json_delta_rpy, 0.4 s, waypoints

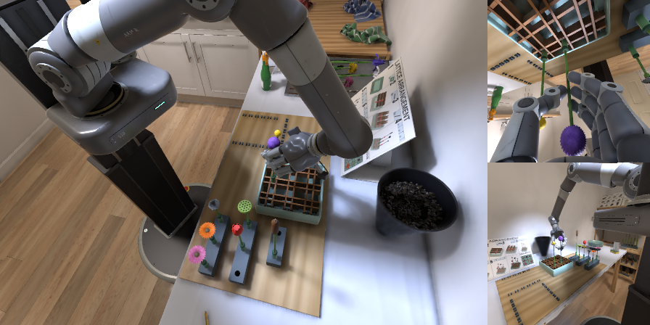R 433 245 215, -67 -3 -75, -10 -99 13, 5, tips 0 -15 176, 30 6 177, 0 13 179, -30 9 177. Base. Camera 682 -148 835, -42 42 -80, 79 60 -10

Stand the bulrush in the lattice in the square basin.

{"arm": {"position": {"x": -0.1, "y": -0.3, "z": 0.6}, "rotation": {"roll": 0.3, "pitch": -0.2, "yaw": 0.8}, "grip": 0.21, "thumb": {"thumb_x": 0.0, "thumb_y": -13.2, "thumb_z": -0.1}, "index": {"index_x": 0.0, "index_y": 18.8, "index_z": 1.1}, "middle": {"middle_x": 0.0, "middle_y": 13.9, "middle_z": -0.2}, "ring": {"ring_x": 0.0, "ring_y": 16.2, "ring_z": 1.0}}, "base": {"forward": 0.1, "left": 0.0, "turn_left": 0.0}}
